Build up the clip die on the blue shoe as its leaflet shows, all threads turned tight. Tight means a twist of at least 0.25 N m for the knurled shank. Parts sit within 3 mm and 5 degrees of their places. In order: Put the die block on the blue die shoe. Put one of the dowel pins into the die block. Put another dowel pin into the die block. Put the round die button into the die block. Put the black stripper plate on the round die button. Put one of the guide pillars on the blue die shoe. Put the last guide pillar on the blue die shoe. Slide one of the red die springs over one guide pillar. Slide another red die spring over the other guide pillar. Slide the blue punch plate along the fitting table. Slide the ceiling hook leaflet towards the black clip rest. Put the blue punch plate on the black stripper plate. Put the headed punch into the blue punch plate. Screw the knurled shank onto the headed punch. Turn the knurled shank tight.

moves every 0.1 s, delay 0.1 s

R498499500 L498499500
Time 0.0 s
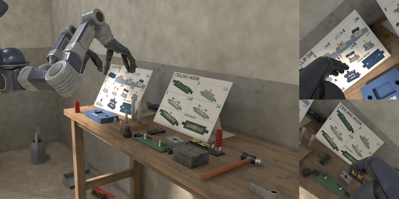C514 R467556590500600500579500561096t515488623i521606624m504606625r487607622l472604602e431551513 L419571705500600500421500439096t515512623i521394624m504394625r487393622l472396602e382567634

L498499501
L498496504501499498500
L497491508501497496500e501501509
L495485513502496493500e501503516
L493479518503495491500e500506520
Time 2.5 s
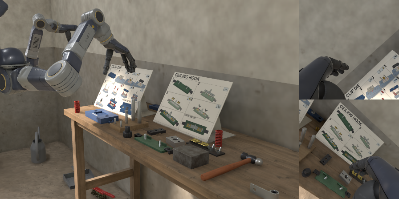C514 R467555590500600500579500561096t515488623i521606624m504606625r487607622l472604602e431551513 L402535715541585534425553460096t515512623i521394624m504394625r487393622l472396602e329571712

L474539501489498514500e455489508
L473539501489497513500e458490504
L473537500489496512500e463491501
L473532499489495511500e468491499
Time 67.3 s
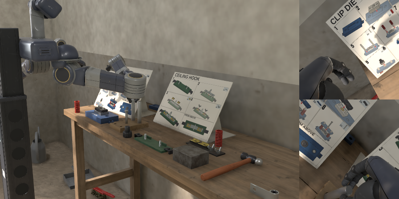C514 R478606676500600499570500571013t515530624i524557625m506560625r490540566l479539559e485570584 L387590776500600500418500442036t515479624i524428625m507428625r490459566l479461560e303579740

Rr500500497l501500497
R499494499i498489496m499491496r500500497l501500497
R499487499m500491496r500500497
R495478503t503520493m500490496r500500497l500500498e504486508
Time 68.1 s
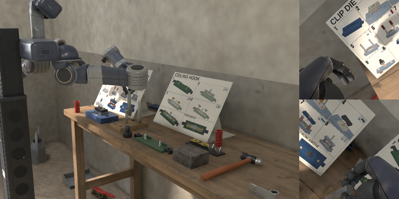C514 R469595682500600500570500571010t515533624i524556626m506560625r490540559l479539553e487562593 L387589776500600500418500442036t515479624i524428625m507428625r490459566l479461560e303579741

R459486531m499487494l500501499e496482557
R458487530e491482556
R458487530t503525490r499501499l500501499e487485554
R459487530e482486552
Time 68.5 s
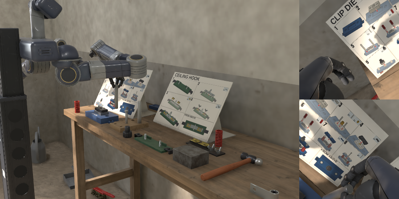C514 R451589697500600499570500571009t515534623i525556625m506560625r490541557l478541552e485554618 L387590776500600500418500442036t515479624i524428625m507428625r490459566l479461560e303579741

R459487530e478488550
R459488530m500486493r500502499e474479544
R459492529e471476539
R462505527e473491535
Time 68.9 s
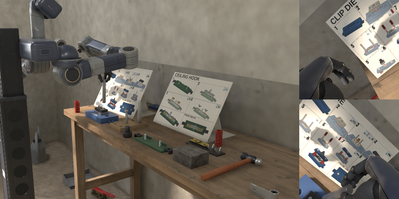C514 R433584711501600499571500571009t515534624i525556625m506560625r490542556l478541551e475547640 L387590776500600500418500442036t515479624i524428625m507428625r490459566l479461560e303579741

R468520523501500501500e477506530
R480530514e486513519
R491531505e495515509
R498519500
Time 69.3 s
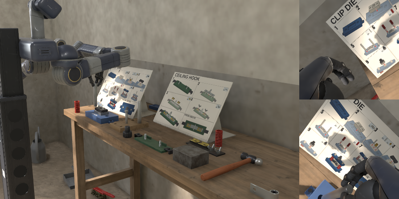C514 R421594720500600499571501571009t515534624i525555625m507560625r490543556l478541551e465547653 L387590776500600499418500442036t515479624i524428625m507428625r490459566l479461560e303579741

R500505498
hold
hold
hold
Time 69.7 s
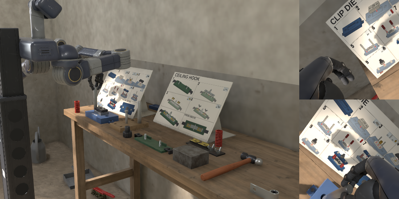C514 R421598720500600500571500571009t515534624i525555625m507560625r490543556l478541551e465550654 L387590776500600500418500442036t515479624i524428625m507428625r490459566l479461560e303579741

hold
hold
hold
R500498498
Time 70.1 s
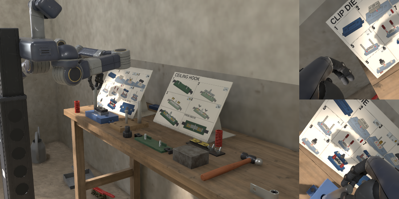C514 R421598720500600500571500571009t515534624i525555625m507560625r490543556l478541551e465550654 L387590776500600500418500442036t515479624i524428625m507428625r490459566l479461560e303579741

hold
hold
R500500500501500499500
R500501501501500498500
R500501500
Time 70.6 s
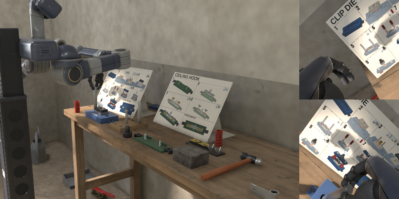C514 R421598720500600500571500571009t515534624i525555625m507560625r490543556l478541551e465550654 L387590776500600500418500442036t515479624i524428625m507428625r490459566l479461560e303579741

hold
hold
hold
R499498499
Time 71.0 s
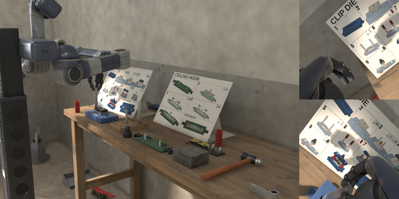C514 R421599720501600500571499571009t515534624i525555625m507560625r490543556l478541551e465550654 L387590776500600500418500442036t515479624i524428625m507428625r490459566l479461560e303579741

R499499500
R499500500
R500501499
R500503498
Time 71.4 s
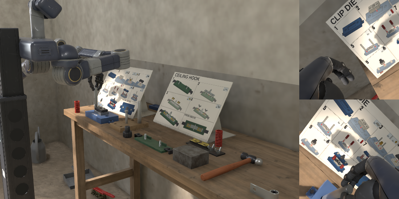C514 R421599721501600500571499571009t515534624i525555625m507560625r490543556l478541551e464550654 L387590776500600500418500442036t515479624i524428625m507428625r490459566l479461560e303579741

R500505498t504525490m499485492
R499507498
R499508498
R500508499
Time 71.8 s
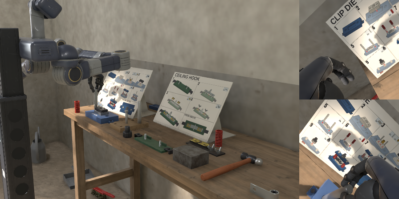C514 R421602721501600500571499571009t516534624i525556625m506560625r490543556l478541551e465552654 L387590776500600500418500442036t515479624i524428625m507428625r490459566l479461560e303579741

R500508499
R500506498
R500503498
R500501499
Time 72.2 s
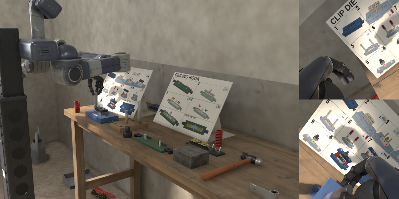C514 R421606721501600500570499571009t516533624i525556625m506560625r490543556l478541551e465554655 L387590776500600500418500442036t515479624i524428625m507428625r490459566l479461560e303579741

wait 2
Rt502519493i497490496m499489494
Rt501507498i499497499m500496498
R500499498t500499500i500501500m500501500
Rt500498500i500502500m500502500
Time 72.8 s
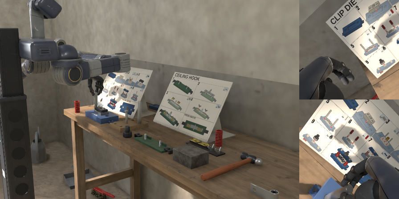C514 R421606721501600500571499571011t516533624i525556625m506561625r490543556l478541551e465554655 L387590776500600500418500442036t515479624i524428625m507428625r490459566l479461560e303579741

R500499499t500497500i500503500m500503500
R500496499t500497500i500504500m500504500
R503485496t500489500i500514500m500510500r500498504l500500503e503490496
R508476491t500491500i499512500m500508500r500499504l500499503e508486490
